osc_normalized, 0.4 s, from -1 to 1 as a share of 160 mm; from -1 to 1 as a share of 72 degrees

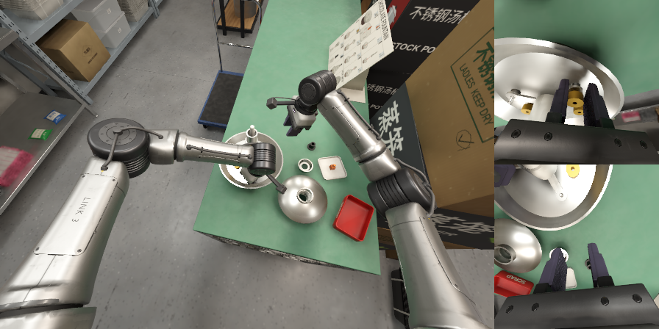R 621 -124 189, -4 19 -98, 98 20 0, 33. L 480 -2 92, 14 13 -98, -66 75 0, 24. Base. Camera 221 4 715, 43 3 -90, 6 -100 0

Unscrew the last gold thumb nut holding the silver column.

[0.000, 0.000, 0.000, 0.000, 0.000, 0.000, 0.30, 0.017, -0.017, 0.001, 0.001, 0.000, 0.261, 0.99, 0.000, 0.000, 0.000]
